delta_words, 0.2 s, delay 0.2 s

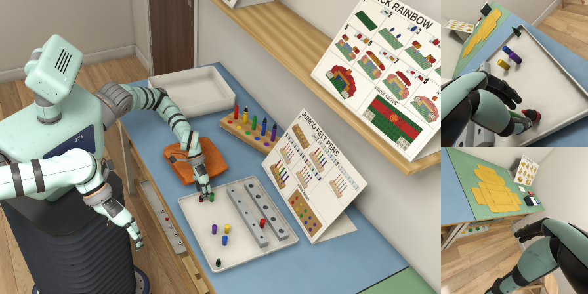R -189 877 640, 0 100 0, 81 0 -58, 81, tips 13 -10 103, 18 89 104, 3 90 105. L -13 1233 1100, 0 100 0, -58 0 81, 24, tips 12 -21 105, 18 -57 105, 3 -57 105. Base. Camera 2064, 3 67 74, 100 -5 0

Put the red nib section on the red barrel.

R right 0 L right 1 down 24 tipaway 0 open 1t500500500i500499500m500499500
